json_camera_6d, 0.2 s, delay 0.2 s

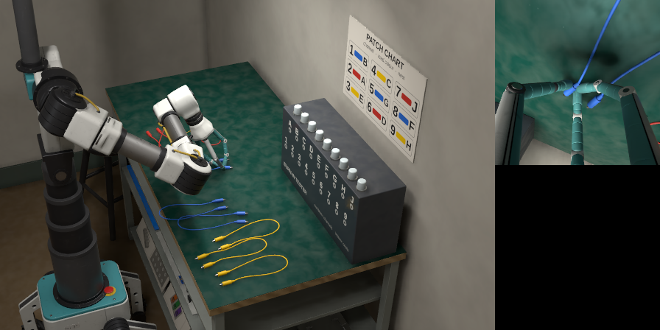R -85 3 2500, 41 73 54, -18 -52 84, 4, tips 0 -15 197, 3 3 196, -5 3 198. Base. Camera 1489, 0 -81 -59
{"arm": {"position": [-0.085, 0.003, 2.500], "rotation": [-0.891, 0.447, 0.080, -0.185, -0.517, 0.836], "gripper": 0.004, "thumb": [0.000, -0.015, 0.197], "index": [0.003, 0.003, 0.196], "middle": [-0.005, 0.003, 0.198]}, "base": [0.000, 0.000, 0.000]}

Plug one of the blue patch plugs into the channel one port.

{"arm": {"position": [-0.047, -0.043, 2.421], "rotation": [-0.840, 0.537, -0.075, -0.345, -0.423, 0.838], "gripper": 0.004, "thumb": [0.000, -0.005, 0.194], "index": [-0.006, -0.003, 0.192], "middle": [0.011, -0.007, 0.191]}, "base": [0.000, 0.000, 0.000]}
